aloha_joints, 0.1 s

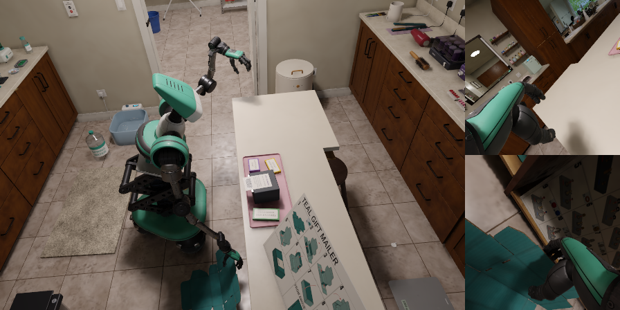R joints 24 20 -7 42 6 -19 -9, 376 -437 153, -29 -37 -88, 94 9 -34, 68, tips 15 4 124, 21 84 125, 4 91 125, -13 90 122, -27 84 109. L joints 110 51 -15 102 81 -98 11, 560 254 1083, 36 -21 -91, -79 45 -42, 63, tips 14 -8 124, 24 -86 125, 6 -85 125, -10 -40 66, -21 -39 60. Torso joints 32. Base. Camera 484 -1425 2007, -2 73 -68, 100 -6 -8
[1.913, 0.884, -0.267, 1.783, 1.418, -1.718, 0.198, 0.65, 0.014, -0.008, 0.124, 0.024, -0.086, 0.125, 0.006, -0.085, 0.125, -0.010, -0.040, 0.066, -0.021, -0.039, 0.060, 0.424, 0.354, -0.119, 0.737, 0.105, -0.340, -0.155, 0.71, 0.015, 0.004, 0.124, 0.021, 0.084, 0.125, 0.004, 0.091, 0.125, -0.013, 0.090, 0.122, -0.027, 0.084, 0.109, 0.032, 0.000, 0.000, 0.000]

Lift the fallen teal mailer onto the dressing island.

[1.913, 0.884, -0.267, 1.784, 1.419, -1.718, 0.198, 0.66, 0.015, -0.008, 0.124, 0.024, -0.085, 0.125, 0.006, -0.085, 0.125, -0.010, -0.040, 0.067, -0.021, -0.039, 0.060, 0.480, 0.298, -0.095, 0.673, -0.104, -0.373, -0.109, 0.62, 0.015, 0.009, 0.124, 0.021, 0.079, 0.125, 0.004, 0.086, 0.125, -0.013, 0.085, 0.122, -0.027, 0.079, 0.109, 0.032, 0.000, 0.000, 0.000]
